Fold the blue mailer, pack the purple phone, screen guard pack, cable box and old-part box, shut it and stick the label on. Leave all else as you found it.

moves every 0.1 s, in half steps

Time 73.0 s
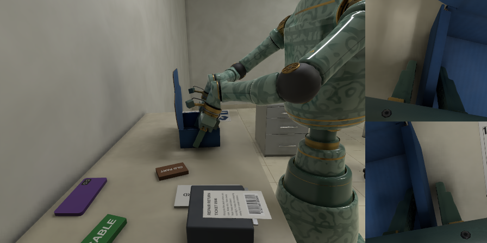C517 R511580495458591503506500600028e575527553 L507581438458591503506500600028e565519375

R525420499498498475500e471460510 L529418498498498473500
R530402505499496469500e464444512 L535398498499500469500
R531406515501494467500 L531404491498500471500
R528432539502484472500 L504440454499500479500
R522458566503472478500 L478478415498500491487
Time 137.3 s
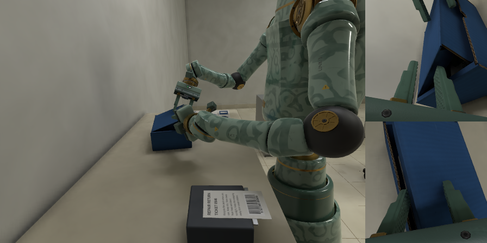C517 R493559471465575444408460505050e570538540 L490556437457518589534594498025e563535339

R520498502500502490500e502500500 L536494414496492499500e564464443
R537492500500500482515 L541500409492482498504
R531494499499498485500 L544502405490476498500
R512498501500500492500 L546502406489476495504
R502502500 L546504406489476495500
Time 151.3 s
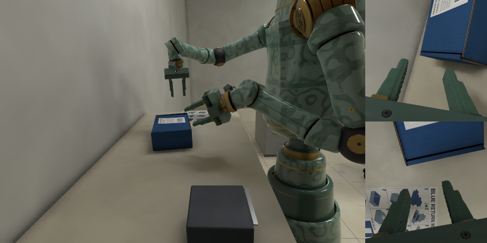C517 R492545504500600499400500496050e548506546 L502552431416538539542591502050e592550356

R508482553
hold
hold
hold
hold
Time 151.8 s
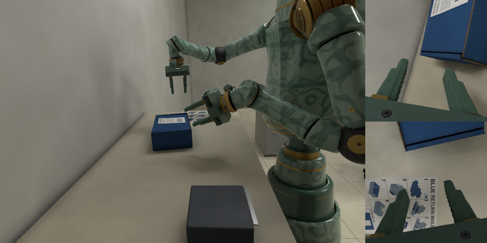C517 R493543509500600499400500496050e550504551 L502552431416538539542591502050e592550356

hold
hold
hold
hold
hold
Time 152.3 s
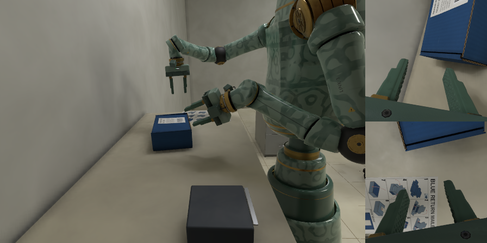C517 R493543509500600500400500496050e550504551 L502552431416538539542591502050e592550356

hold
hold
hold
hold
hold
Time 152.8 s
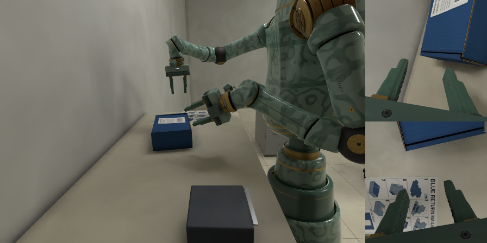C517 R493543509500600500400500496050e550504551 L502552431416538539542591502050e592550356

done
